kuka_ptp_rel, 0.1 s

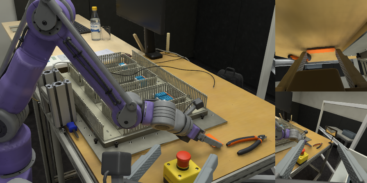R joints 14 11 107 88 91 72, 487 -63 297, 23 97 -7, 96 -22 17, 80. L joints 14 24 138 -38 41 -128, 528 418 8, 57 57 -60, -71 71 0, 69. Torso joints 283. Camera 520 -428 593, -24 86 -45, 96 27 0

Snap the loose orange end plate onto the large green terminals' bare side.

L: PTP_REL {A1 0.36, A2 -3.08, A3 -3.62, A4 0.88, A5 -0.15, A6 0.20}
L: GRIP(66.7)
